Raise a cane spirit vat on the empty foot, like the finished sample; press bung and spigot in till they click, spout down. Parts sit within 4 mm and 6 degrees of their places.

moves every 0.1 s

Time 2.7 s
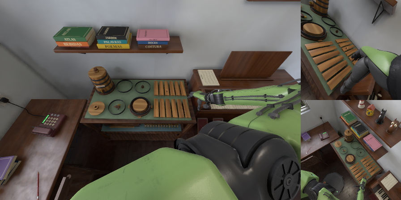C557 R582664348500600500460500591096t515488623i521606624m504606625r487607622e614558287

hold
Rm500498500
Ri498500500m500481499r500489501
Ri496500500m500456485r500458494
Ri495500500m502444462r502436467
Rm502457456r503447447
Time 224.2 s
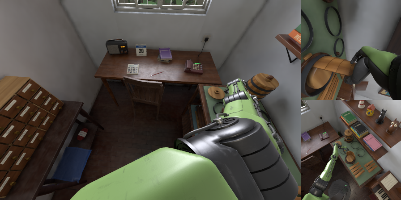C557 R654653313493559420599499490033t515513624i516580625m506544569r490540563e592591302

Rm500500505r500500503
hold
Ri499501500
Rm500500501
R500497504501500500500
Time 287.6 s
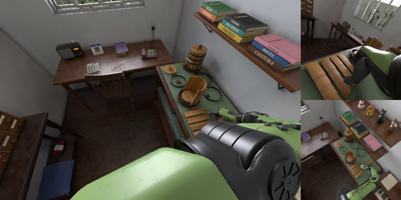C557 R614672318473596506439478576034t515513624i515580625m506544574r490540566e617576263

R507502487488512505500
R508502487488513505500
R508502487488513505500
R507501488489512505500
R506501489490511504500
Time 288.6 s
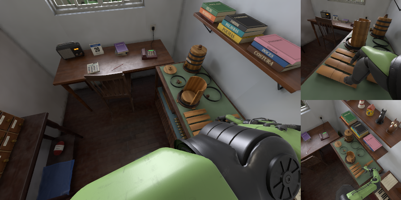C557 R619674307458590487472500596034t515513624i515580625m506544574r490540566e618576260

hold
hold
R500502500e500503501
R500509500e500510501
R500517500e500517500
R500523501e500522499
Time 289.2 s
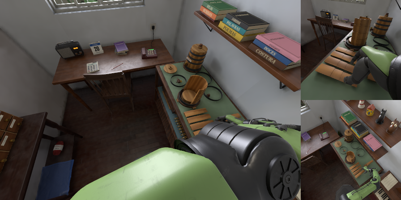C557 R619673307458590487471500596034t515513624i515580625m506544574r490540566e618576260

R500525501e500523499
R500523501e500522500
R500517500e500518502
R500508500e500509501
hold
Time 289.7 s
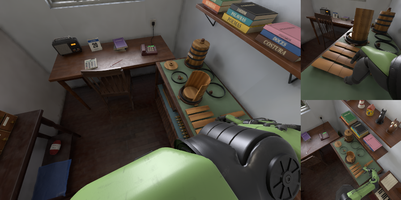C557 R619673307458590487471500596034t515513624i515580625m506544574r490540566e618575260

hold
hold
hold
hold
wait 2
R500503499500501499500t500502500i500499500
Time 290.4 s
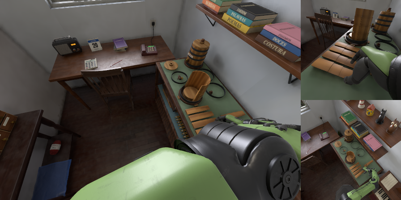C557 R619674307458590487472500596034t515513624i515580625m506544574r490540566e618575260

R501507497500501497500t500506500i500494500r500500499
R500510498501501495500t500503500i500497500r500500501
R499511499501501494500t500504500i500496500r500501500
R499511500501500494500t500511499i500490499m500500498r500501498
R499510500502500495500t500503500i500496500m499500500r500500499
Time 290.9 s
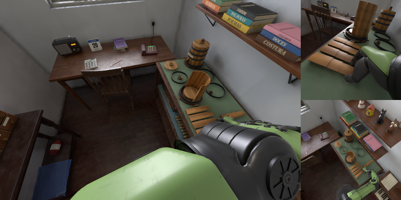C557 R620679307466594489473501596020t516522624i515571625m506544573r490541565e618576258

R499508500502500496500t499498500i499502500m500500501r500499501
R499507500501500496500
R499506499500500496500i499506500r500500501
R500505499i499504500
R500503500500500499500
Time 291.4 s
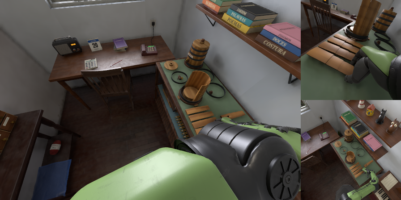C557 R619682307472596491473501596027t515517624i515576625m506544574r490540566e617578256

R500501500i500502501
hold
hold
Rt500504500i500497500
Rt500505500i500495500
hold
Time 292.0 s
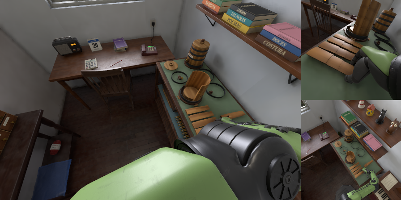C557 R620682307472596492473501596026t515519624i515575625m506544574r490540566e618578257

Rt500505500i500495500
Rt499500500i500494500
Rt500503499i500497499
Rt500504499i500495499m500500497r500500498
Rt500506499i500495499r500500497
Rm500500497
Rm500500497r500500497
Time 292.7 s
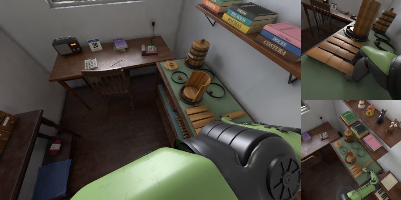C557 R620682307472596492473500596023t515521624i515574625m507544571r490540563e618578257

hold
hold
R501496498t500503500m500500499r500501499e500495500
R501488498e500487500
R499479499e501479501
R499474500e501476502
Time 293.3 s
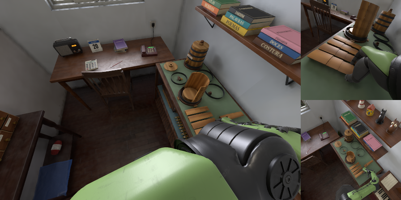C557 R619682307472596491473501596023t515521624i515573625m507544569r490541561e617578256

R499473500e501476502
R499478499e500478500
R499485499e499485498
hold
hold
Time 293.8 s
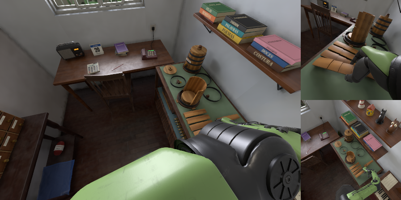C557 R619683306472596491473501596023t515521624i515573625m507544569r490541561e617578256

R500500501
hold
hold
Rt500506499i501495499m500500499
Rt500508499i501493499m500500498r500500499
R500498501501498499500i501492499m500500497r500501498
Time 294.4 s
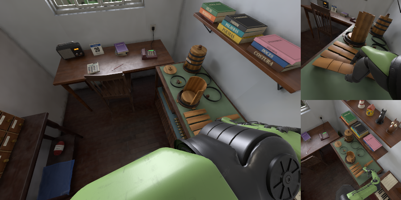C557 R619682307472596491473501596022t515521624i515572625m507544567r490541560e617578256

R500497503502496499500r500501497
R499496505502494498500m500501498
R498495506502492497500m500501498r500501498
R498494507503490496500
R498492509504488496500
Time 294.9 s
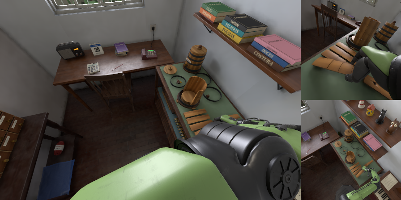C557 R619680310479597492459498591022t515521625i515572625m507545564r490543557e618575259

R497491511505486495500
R497491513506484494500
R496490513506484494500
R496489513506484495500
R495489512506483495500
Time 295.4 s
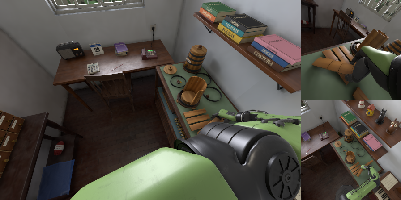C557 R618675317491600499433495574022t515521625i515572625m507545564r490543557e618571266

R495490512506483495500
R495490512506483495500
R495489513505483495500
R498485513504484497500
R500482513503484499500
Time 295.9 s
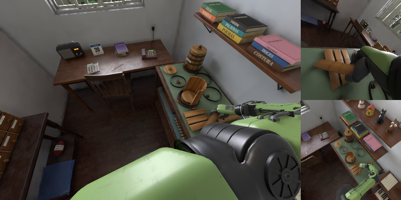C557 R616668325498600507413495548022t515521625i515572625m507545564r490543557e618565274

R494482510503485502500
R485484507502486505500
R481488504502488505500t501510498i501491498m500500499r500500499
R482492501502491504500t502512498i502489498
R487495500501494503500t503514497i502487497
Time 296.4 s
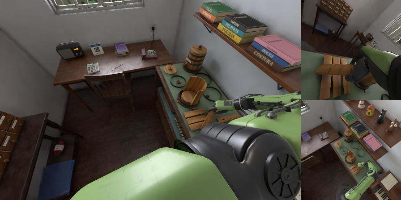C557 R609661327489599510405487527022t514522624i515572625m507545563r490543556e617561280

R492497500500497502500t503515497i502486497
R496499499t502517496i502484496
R499499499500500501500i502483496
hold
hold
R499500500
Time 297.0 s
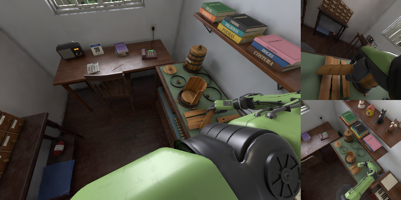C557 R607661327488599509404486526021t515522624i516572625m507545563r490543556e616561281

hold
hold
hold
R501497507503499499500
R501494516506498497500
R503492525508497495500
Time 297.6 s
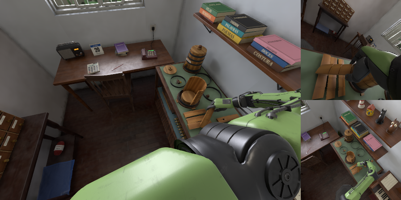C557 R608660332491598515404487523021t515523624i516572625m507545563r490543556e616561282

R505491531511496494500
R508491536513497491500
R510491538514498489500
R511490539514499488500
R510487540514501488500t503517496
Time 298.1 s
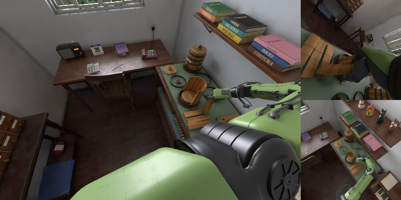C557 R614654354508592538402501517021t515522624i516571625m507545563r490543556e615559286

R508484542514503489500
R505480544513504490500
R501475544512504491500
R497472543512504493500
R496470541512506494500
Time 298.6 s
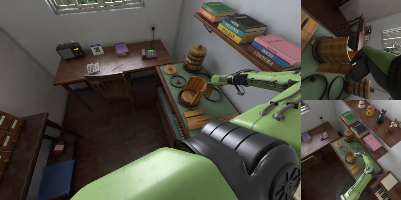C557 R616640378526578557404512526021t517523624i516572625m507545563r490543556e613555291

R499469539511509495500
R503471534510512497500
R506474528510514499500
R508478522509514501500
R510480517508513501500
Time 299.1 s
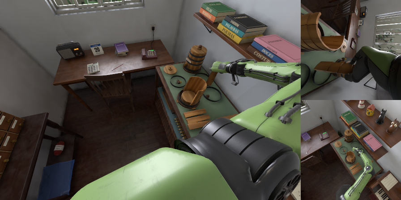C557 R619626394543566561414509551021t517523624i516571625m507545563r490543556e612552293

R510485512506511501500
R508490508505509501500t500517496
R506493505504507501500
R505495503503506501500
R503497502502504500500
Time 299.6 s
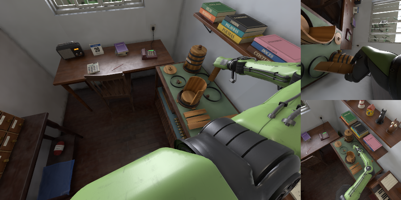C557 R624621398551563559423503563021t517523624i516572625m507545563r490543556e612552293

R501498501
hold
hold
hold
hold
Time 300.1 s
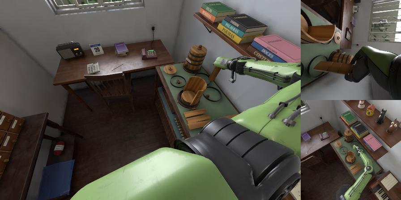C557 R624621398551562559423503564021t517523624i516572625m507545563r490543556e612552292

hold
B500500505
B500500518
B500500536
R497499501 B500500551
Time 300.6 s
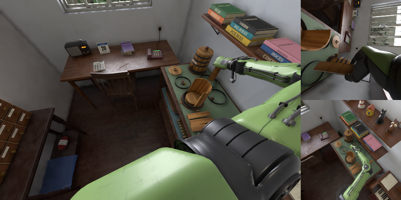C557 R624621398551562559423503564021t516523624i516572625m507545563r490543556e613553291

B500500558
Rt499516496 B500500556
B500500547
B500500532
B500500515
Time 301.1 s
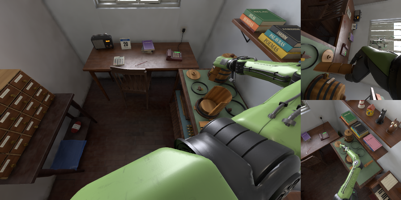C557 R624621398551562559423503564021t515523624i516572625m507545563r490543556e613552292

R502500499 B503500511
R502500499 B507500524
R498500501 B512500543
B515501557
R495500504 B517501562
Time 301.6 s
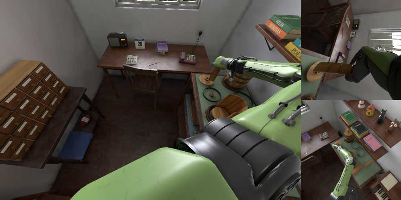C557 R623621398551562559423503564021t515523624i516572625m507545563r490543556e614553289

B516501559
Rt502516496 B513501550
B509500536
R502499497 B505500517
R503499498
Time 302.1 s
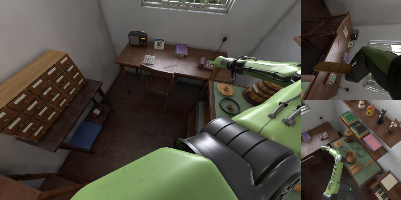C557 R624621398551562559423503564021t516523624i516572625m507545563r490543556e613552292

hold
hold
hold
hold
hold
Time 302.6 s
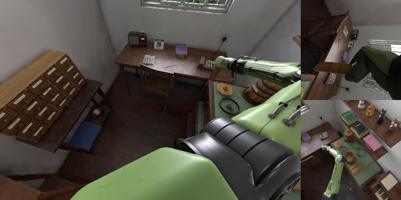C557 R624621398551562559423503564021t516523624i516572625m507545563r490543556e612552292

hold
R504497500501503501500
R507495502502506501500
R511493503504510501500
R515492504505513502500
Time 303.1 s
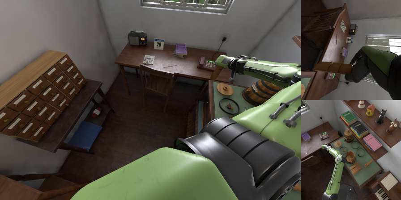C557 R628619399557561555431499572021t516523624i516572625m507545563r490543556e612553292

R520492502506515502500
R523493500506516502500
R524494498506517502500
R524495496506518502500
R525498493506518501500
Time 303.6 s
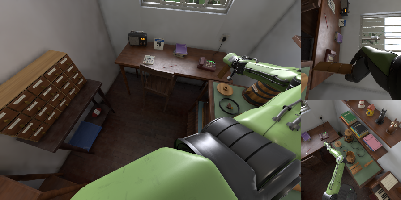C557 R642615397570558542457487589021t516523624i516572625m507545563r490543556e613557290

R525499491506518501500
R525501489505518502500
R525503487505517502500
R523504485505518501500
R521506484504518501500
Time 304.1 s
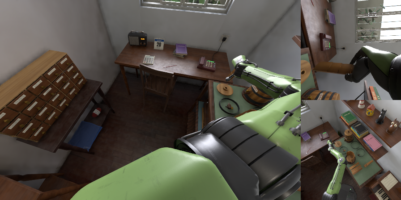C557 R656617389579558522490477597021t516523624i516572625m507545563r490543556e613564288

R520507483503518501500
R519509481503518502500
R516509479502518502500
R515509478501518501500
R513511477501519501500
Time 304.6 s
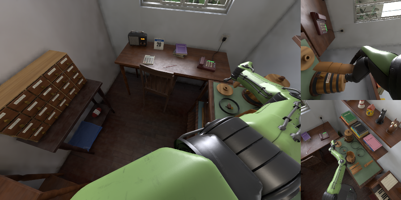C557 R665623377580560496524474593021t516523624i516571625m507545563r490543556e611574287

R510511476500519502500
R508512476500518503500
R505512475500518503500
R502514474499518502500
R500513474498518503500
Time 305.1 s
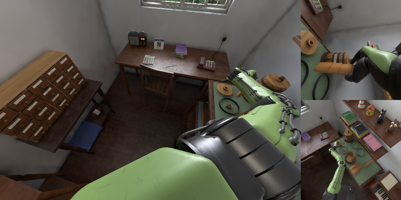C557 R668631363570564469556476579021t516523624i516571625m507545563r490543556e607582288

R497514474498519503500
R494514475497518504500
R490515475497518504500
R487515475497518504500
R485514476496517504500
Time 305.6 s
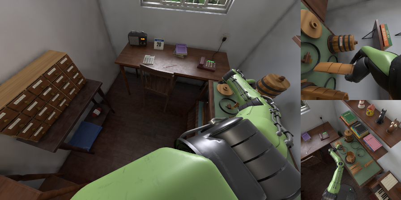C557 R663640348550567445581485556021t516523624i516572625m507545563r490543556e602588291

R482514478495517505500
R480512480495516505500
R480510483495514504500
R483508484496512503500
R489506485496509502500
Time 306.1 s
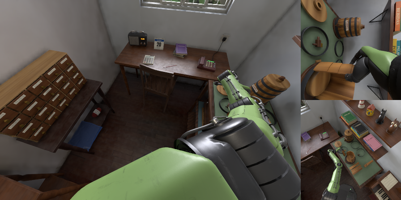C557 R652646338528565429594496533021t516523624i516572625m507545563r490543556e597593295

R497504485496506501500
R504502487496503500500
R505502491498502499500
R503501495
R501500498
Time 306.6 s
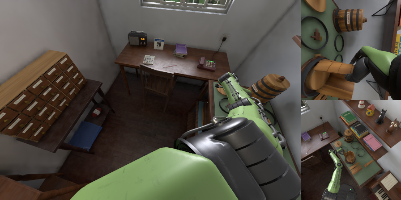C557 R653647333525562425596497529021t516523624i516572625m507545563r490543556e596594295

hold
hold
R500500500
hold
hold
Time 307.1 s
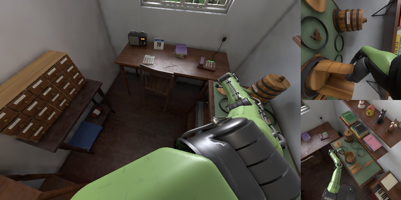C557 R653648333525562425596497529021t516523624i516572625m507545563r490543556e596594295

hold
hold
R500500499499501501500
R501500499
R501500500
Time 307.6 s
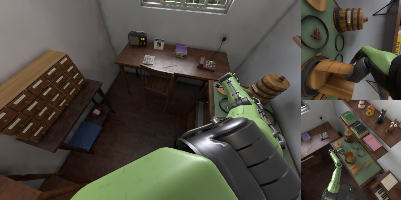C557 R654648332523561425596498528021t516523624i516572625m507545563r490543556e596594295

R501501500500501501500
R501503499
R500505499501500500500
R501505499
R501505499501501500500
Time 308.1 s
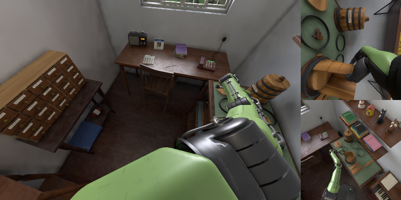C557 R654650332522563425596499527021t516523624i516572625m507545563r490543556e595594296

R501505498501502500500
R501505498502502500500
R502505499502502500500
R502504499
R501504499501501501500
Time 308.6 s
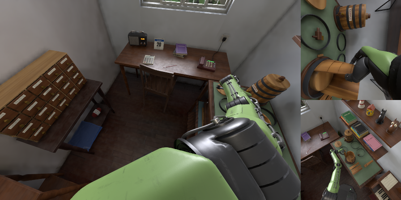C557 R655653331519565426597499524021t516523624i516572625m507545563r490543556e594594297

R501505498
R501504498501501500500
hold
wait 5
R499500500t500508498i500491498
Rt499500500i500499500
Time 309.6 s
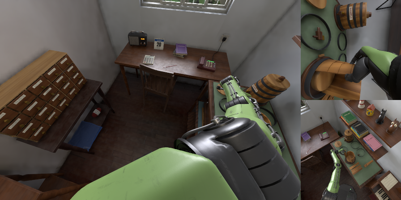C557 R655654331518566427597499523022t516522624i515572625m507545563r490543556e593594297

Rt500499500i500502500
Rt501498500i501503500
Rt501497500i501504500
Rt500493500i500507500m500499503r500499502
Rm500499506r500499505
Ri499503500r500499505
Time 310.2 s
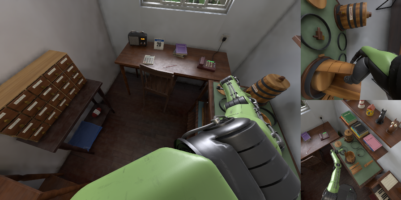C557 R655654331518566427597499523033t516515624i516580625m507544567r490542559e593594297

Rm500500506r500499506
Rm500500505r500499505
Rm500500504r500499504
Rm500500503
hold
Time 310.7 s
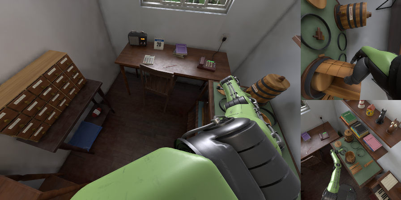C557 R655654331518566427597499523033t516514624i515580625m507544574r490541565e593594297

Rr500500501
R498497504
R495492510501499501500
R500489514503497501500
R512488514505494499500
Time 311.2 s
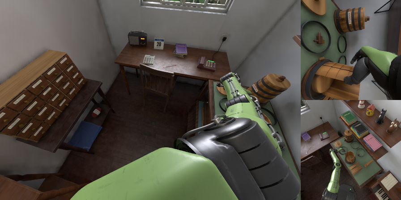C557 R656651335520568430596499526033t516514624i515580625m507544574r490541566e594594298

R522492513506490496500
R528497514507487495500
R530498516508485495500
R528498517508484495500
R526496518508484495500
